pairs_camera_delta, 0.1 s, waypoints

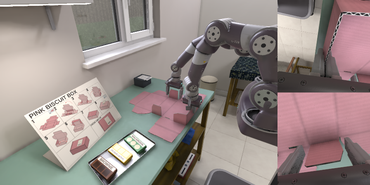R 262 19 1122, 3 87 50, -79 -28 55, 94. L 328 108 911, 29 69 67, -78 -24 58, 7. Base. Camera 600, -8 -88 -47

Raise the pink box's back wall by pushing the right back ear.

R: position x=+7 y=+1 z=+0 rotation rx=+0.1 ry=+0.0 rz=-0.1 grip=-1 | L: position x=+2 y=+6 z=+3 rotation rx=+0.5 ry=+0.6 rz=-0.5 grip=-7 | base forward=+0 left=+0 turn_left=+0.0
